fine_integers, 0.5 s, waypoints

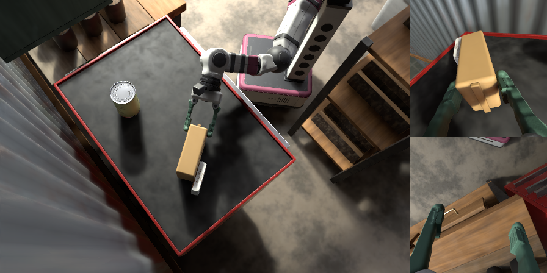R 541 29 35, 0 0 -100, 0 100 0, 100. L 392 762 74, 12 89 -43, 99 -14 0, 53. Camera 373 1112 1030, 0 -33 -95, -99 -11 4
54130,2926,3457,2,-31395,9,10000,39239,76188,7431,-16516,-14361,-10430,5345

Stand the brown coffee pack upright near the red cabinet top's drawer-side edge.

54130,2889,3471,-6,-31413,4,10000,36681,75918,7615,-16934,-14106,-10630,4383
